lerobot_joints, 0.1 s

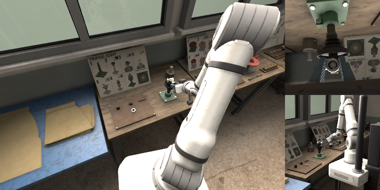R joints 36 29 133 -61 -43 20, 539 -183 978, 79 17 -59, -21 98 0, 28. Torso joints 548. Camera -1 135 1575, 63 -12 -76, -19 -98 0
{"j1.pos": 36.1, "j2.pos": 28.7, "j3.pos": 133.5, "j4.pos": -61.2, "j5.pos": -43.3, "j6.pos": 19.7, "grip.pos": 25, "t1.pos": 548.2}

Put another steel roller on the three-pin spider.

{"j1.pos": 35.5, "j2.pos": 28.9, "j3.pos": 133.1, "j4.pos": -60.7, "j5.pos": -43.1, "j6.pos": 19.8, "grip.pos": 1, "t1.pos": 548.3}
